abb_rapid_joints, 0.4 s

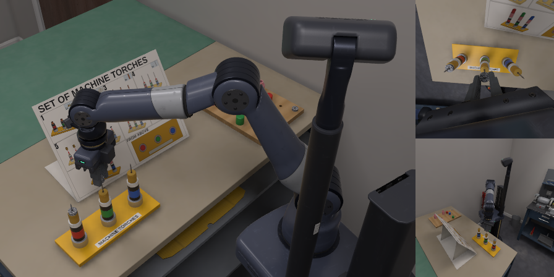R joints -52 40 59 0 81 17, 390 428 191, 0 1 -100, 58 -82 0, 21. Torso joints 520. Base. Camera -514 693 1147, 62 -40 -67, -54 -84 0
MoveAbsJ [-52.3,39.6,59.1,0.0,80.8,17.0], vmax, fine, tool0;
g_MoveTo 20.9;
Set_torso [519.9];
Set_base [0.0,0.0,0.0];

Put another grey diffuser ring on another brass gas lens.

MoveAbsJ [-52.2,40.0,59.6,0.0,79.8,16.9], vmax, fine, tool0;
g_MoveTo 0.0;
Set_base [0.0,-0.1,0.0];
